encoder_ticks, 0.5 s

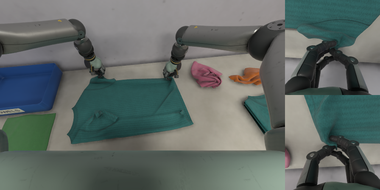R joints 94 23 -118 72 -61 8 44, 649 -182 48, 10 2 -100, -14 99 1, 0, tips 0 -1 141, 23 1 143, 0 16 148, -23 -2 142. L joints 97 35 -116 77 -65 5 51, 645 282 79, 12 1 -99, -14 99 0, 0, tips 0 1 142, 23 1 143, 0 -13 148, -23 5 141. Torso joints 739. Base. Head 0 58. Camera 126 1 651, 53 0 -85, 0 -100 0
3122,2310,705,2868,1351,2138,2543,0,0,-1,141,23,1,143,0,16,148,-23,-2,142,3157,2447,723,2923,1308,2110,2628,0,0,1,142,23,1,143,0,-13,148,-23,5,141,739,0,0,2048,2047,2707

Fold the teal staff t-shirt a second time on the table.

3141,2369,720,2985,1354,2074,2588,0,0,15,132,23,-3,141,0,-5,141,-23,-3,142,3205,2520,730,3096,1286,2058,2707,0,0,-14,132,23,5,141,0,6,140,-23,5,141,739,0,0,2048,2047,2707
